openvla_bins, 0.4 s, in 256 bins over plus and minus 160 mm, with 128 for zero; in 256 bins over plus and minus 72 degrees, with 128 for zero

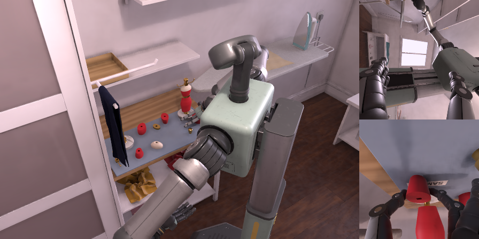R 109 -11 1933, -27 35 90, -85 35 -40, 43, tips 0 -32 145, 23 103 129, 0 29 147, -23 103 129. L 23 353 1363, 70 -65 30, -30 -64 -71, 126, tips 0 76 145, 23 -74 147, 0 -74 147, -23 -74 147. Base. Camera 2004, -2 -77 -63

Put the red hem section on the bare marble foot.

128 125 125 128 128 128 51 128 140 124 128 122 133 128 112 122 128 122 133 128 128 128 128 128 128 255 128 128 128 128 128 128 128 128 128 128 128 128 128 128 128
